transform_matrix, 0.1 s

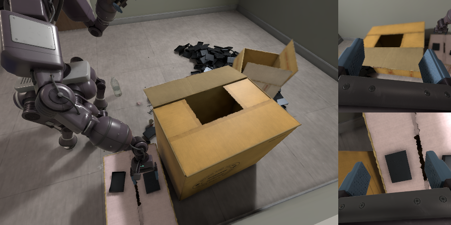R 453 -767 466, -2 -54 -84, -100 9 -3, 94. L 559 4 942, 38 -92 -7, -86 -32 -41, 94. Camera 494 -1018 1254, 18 59 -79, 96 -29 0
right matrix: -0.095 -0.995 -0.020 0.453 -0.836 0.091 -0.541 -0.767 0.540 -0.035 -0.841 0.466; gripper: 0.094
left matrix: -0.354 -0.855 0.378 0.559 -0.215 -0.319 -0.923 0.004 0.910 -0.409 -0.071 0.942; gripper: 0.094

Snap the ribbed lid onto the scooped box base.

right matrix: -0.030 -1.000 -0.008 0.464 -0.818 0.029 -0.574 -0.772 0.574 -0.011 -0.819 0.446
left matrix: -0.355 -0.855 0.378 0.559 -0.214 -0.319 -0.923 0.004 0.910 -0.409 -0.070 0.942
